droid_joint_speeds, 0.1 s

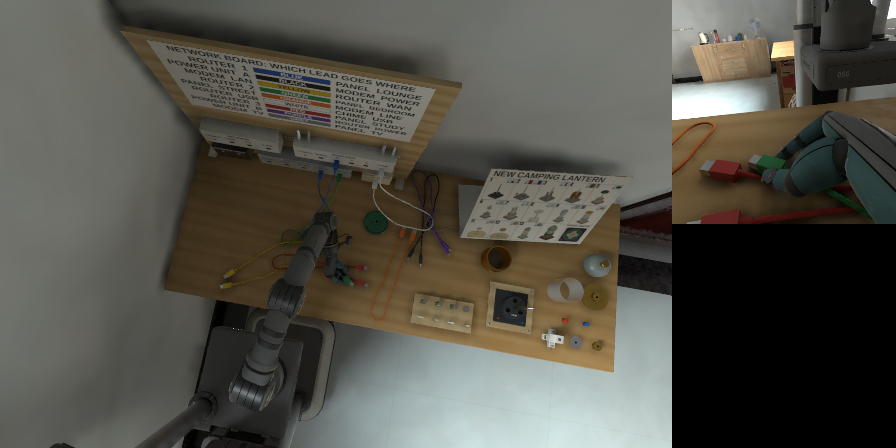R joints 11 67 -1 63 151 -102 37, 404 -199 11, -30 -70 -64, -92 39 0, 2, tips 15 29 105, 13 52 106, 5 37 57. Torso joints 505. Base. Camera 323 -166 1356, 19 2 -98, 18 -98 1

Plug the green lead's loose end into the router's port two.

[0.00, -0.29, 0.00, 0.16, -0.02, -0.11, -0.06, 1.00, 0.000, 0.000, 0.000, 0.000, 0.000, 0.000, 0.000, 0.000, 0.000, 0.001, 0.000, 0.000, 0.00]
